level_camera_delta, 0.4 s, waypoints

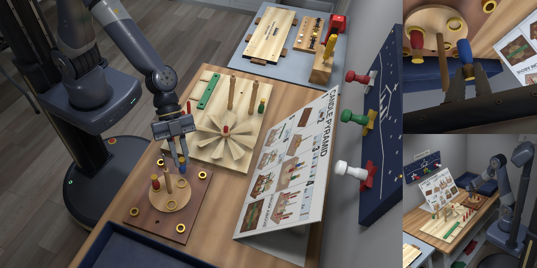R -54 633 429, 23 71 -66, 94 0 33, 17. Base. Camera 774, 0 77 64, 100 0 0

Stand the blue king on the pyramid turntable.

R494531492500508500492 B500500500
